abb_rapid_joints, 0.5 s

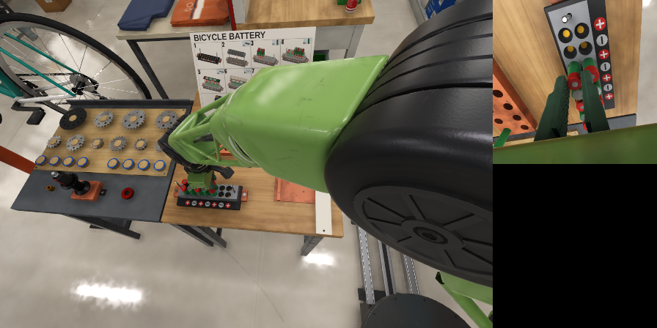R joints -10 45 89 0 47 -29, 930 159 76, 0 0 -100, -64 77 0, 17. Torso joints 560. Camera 595 225 727, 41 -25 -88, -69 -71 -12
MoveAbsJ [-10.4,44.6,88.7,-0.2,46.8,-29.3], vmax, fine, tool0;
g_MoveTo 17.1;
Set_torso [560.1];

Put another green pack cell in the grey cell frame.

MoveAbsJ [-10.4,44.6,88.6,-0.1,46.9,-29.4], vmax, fine, tool0;
g_MoveTo 29.8;
